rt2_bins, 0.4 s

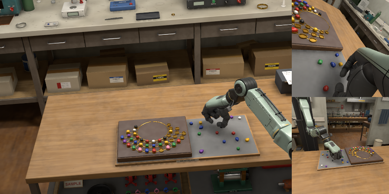R 689 117 36, 0 0 -100, 91 41 0, 8, tips 22 37 129, 24 75 130, 8 52 89, -14 48 80. Camera -637 890 1216, 78 -28 -56, -38 -92 -7

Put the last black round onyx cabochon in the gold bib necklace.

0 127 107 119 128 128 128 237 128 128 128 128 128 128 128 128 128 128 128 128
